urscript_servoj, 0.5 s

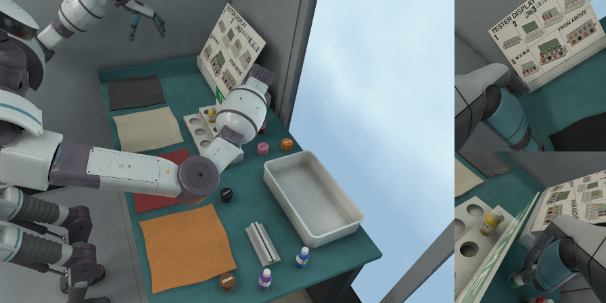R joints 97 18 -61 72 84 -72 -47, 849 69 109, 12 -1 -99, 1 100 -1, 4, tips 22 43 153, 30 63 153, 6 73 155. L joints 30 62 29 116 66 -91 11, 584 572 239, 0 0 -100, -100 0 0, 119, tips 21 13 152, 30 -130 154, 6 -130 154. Torso joints 411. Base. Camera 347 -915 968, 29 65 -70, 93 -37 4
servoj([1.6953, 0.3195, -1.0650, 1.2584, 1.4666, -1.2557, -0.8251]) # right
rq_move(245) # right
set_thumb([0.022, 0.043, 0.153]) # right
set_index([0.030, 0.063, 0.153]) # right
set_middle([0.006, 0.073, 0.155]) # right
servoj([0.5182, 1.0860, 0.5102, 2.0260, 1.1459, -1.5796, 0.1856]) # left
rq_move(0) # left
set_thumb([0.021, 0.013, 0.152]) # left
set_index([0.030, -0.130, 0.154]) # left
set_middle([0.006, -0.130, 0.154]) # left
set_torso([0.411])
set_base([0.000, 0.000, 0.0000])

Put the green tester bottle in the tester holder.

servoj([1.6993, 0.3193, -1.0626, 1.2596, 1.4681, -1.2608, -0.8217]) # right
rq_move(255) # right
set_thumb([0.022, 0.054, 0.149]) # right
set_index([0.030, 0.059, 0.152]) # right
set_middle([0.006, 0.063, 0.151]) # right
set_base([0.000, 0.000, 0.0001])
